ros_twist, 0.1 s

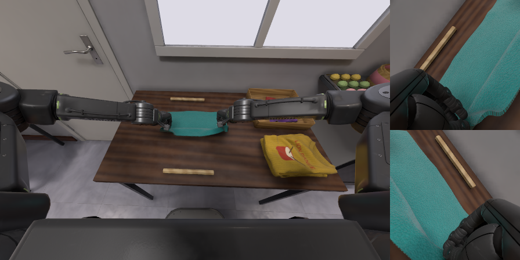R 514 -122 843, -3 -1 -100, 95 31 -3, 0, tips 13 37 103, 17 43 105, 3 45 106, -10 38 102, -24 40 92. L 501 131 841, -3 2 -100, -94 33 3, 2, tips 14 -31 104, 18 -45 106, 4 -47 105, -11 -40 103, -23 -41 92. Base. Head 0 54. Camera 127 0 1336, 59 0 -81, 0 -100 0

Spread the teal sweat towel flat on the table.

right_twist: {linear: {x: -0.092, y: 0.003, z: -0.064}, angular: {x: -0.05, y: 0.13, z: 0.00}}
right_gripper: {position: 0.000}
right_thumb: {thumb_x: 0.000, thumb_y: 0.000, thumb_z: 0.000}
right_index: {index_x: 0.000, index_y: 0.000, index_z: 0.000}
right_middle: {middle_x: 0.000, middle_y: 0.000, middle_z: 0.000}
right_ring: {ring_x: 0.000, ring_y: 0.000, ring_z: 0.000}
right_little: {little_x: 0.000, little_y: 0.000, little_z: 0.000}
left_twist: {linear: {x: -0.086, y: 0.001, z: -0.058}, angular: {x: 0.06, y: 0.12, z: 0.00}}
left_gripper: {position: 0.000}
left_thumb: {thumb_x: 0.000, thumb_y: 0.000, thumb_z: 0.000}
left_index: {index_x: 0.000, index_y: 0.000, index_z: 0.000}
left_middle: {middle_x: 0.000, middle_y: 0.000, middle_z: 0.000}
left_ring: {ring_x: 0.000, ring_y: 0.000, ring_z: 0.000}
left_little: {little_x: 0.000, little_y: 0.000, little_z: 0.000}
cmd_vel: {linear: {x: 0.000, y: 0.000}, angular: {z: 0.00}}
head: {pan: 0.00, tilt: 0.00}
